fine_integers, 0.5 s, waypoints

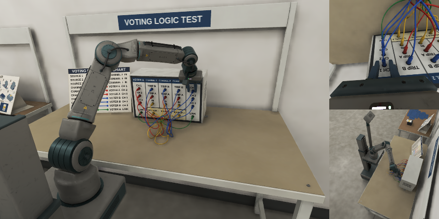R 636 -318 212, 51 0 -86, 0 100 0, 26. Base. Camera -413 -492 544, 88 28 -39, 29 -96 -4
63631,-31848,21171,22,26009,57,2648,0,0,0

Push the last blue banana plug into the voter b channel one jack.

53699,-24679,30343,-1,26006,70,2648,23,0,-1
